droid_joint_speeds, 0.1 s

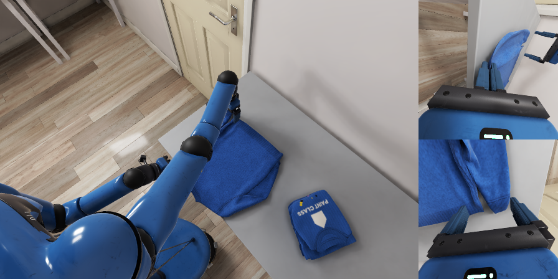R joints 1 54 36 0 -90 32, 711 -229 49, 0 0 -100, 55 84 0, 94. L joints -47 -10 113 -14 -52 -72, 426 -93 27, 66 -43 -62, 52 -33 79, 7. Torso joints 632. Base. Camera 150 -413 985, 39 22 -90, 31 -95 -9

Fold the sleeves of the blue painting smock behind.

[0.00, 0.13, -0.47, 0.00, 0.34, 0.00, 0.00, 0.00, 0.00, 0.00, 0.00, 0.00, 0.00, 0.94, 0.000, 0.000, 0.000, 0.00]
